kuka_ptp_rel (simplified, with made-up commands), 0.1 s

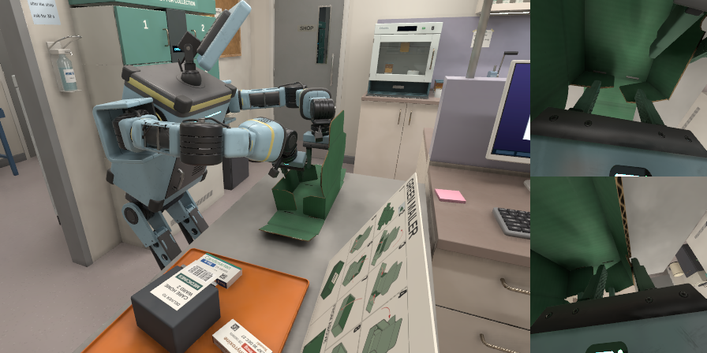R joints 121 25 -103 103 -77 45 -15, 467 42 65, 2 57 -82, -100 2 0, 44. L joints 119 27 -92 89 94 -90 -32, 538 115 84, 1 0 -100, -100 7 -1, 62. Torso joints 428. Base. Camera 767 -943 506, -35 85 -40, 92 38 -1

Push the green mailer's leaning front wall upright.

R: GRIP(43.7)
L: GRIP(61.7)
